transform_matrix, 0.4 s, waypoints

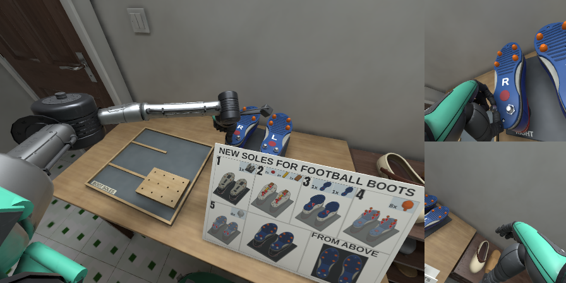R 480 -335 551, 0 0 -100, 100 0 0, 96, tips 15 -12 123, 21 106 124, 4 106 125, -13 107 122, -28 104 102. L 563 140 133, 0 0 -100, -93 -36 0, 4, tips 18 -33 107, 18 -60 108, 6 -43 74, -10 -40 66, -22 -39 59. Base. Head 20 39. Camera 127 29 555, 66 27 -71, 34 -94 -4
right matrix: -0.002 1.000 -0.004 0.480 1.000 0.002 0.002 -0.335 0.002 -0.004 -1.000 0.551; gripper: 0.096; thumb: 0.015 -0.012 0.123; index: 0.021 0.106 0.124; middle: 0.004 0.106 0.125; ring: -0.013 0.107 0.122; little: -0.028 0.104 0.102
left matrix: 0.363 -0.932 -0.002 0.563 -0.932 -0.363 0.004 0.140 -0.004 0.000 -1.000 0.133; gripper: 0.004; thumb: 0.018 -0.033 0.107; index: 0.018 -0.060 0.108; middle: 0.006 -0.043 0.074; ring: -0.010 -0.040 0.066; little: -0.022 -0.039 0.059
base: 0.000 0.000 0.000
head: 0.349 0.681

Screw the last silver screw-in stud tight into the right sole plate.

right matrix: -0.002 1.000 -0.004 0.480 1.000 0.002 0.001 -0.335 0.001 -0.004 -1.000 0.551
left matrix: -0.475 -0.880 -0.007 0.563 -0.880 0.475 0.002 0.140 0.001 0.008 -1.000 0.133; gripper: 0.000; thumb: 0.018 -0.043 0.101; index: 0.020 -0.048 0.102; middle: 0.006 -0.043 0.069; ring: -0.010 -0.040 0.060; little: -0.021 -0.039 0.055
